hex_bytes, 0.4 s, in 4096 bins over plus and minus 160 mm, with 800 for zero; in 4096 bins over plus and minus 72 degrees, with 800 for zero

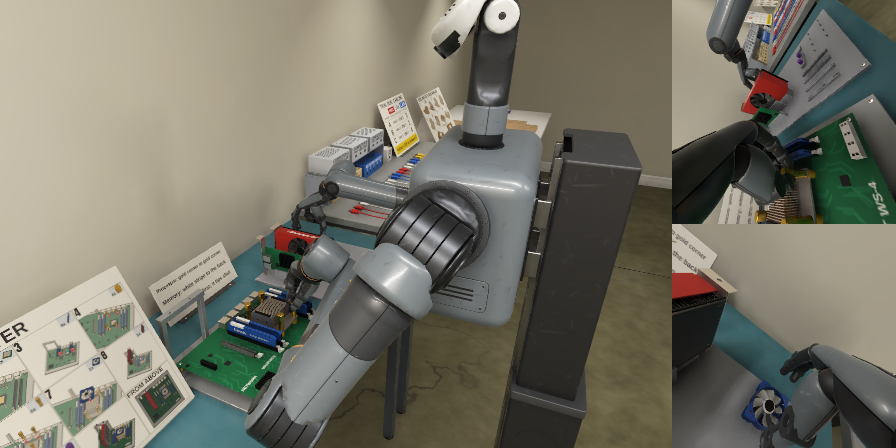R -84 648 1331, 0 100 -1, -89 0 45, 76, tips 17 0 123, 28 93 125, 6 93 125, -13 41 67. L -97 628 903, -44 90 0, 3 2 -100, 5, tips 18 -37 123, 25 -59 124, 6 -57 124, -13 -40 63. Base. Camera 702, 0 43 90, 100 0 0

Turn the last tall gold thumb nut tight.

80080080080080080035C8008008008008008008008008008008008007FB81980C96F819AFAFFF7F680C8098008008008008008007FF7F97D7800800800
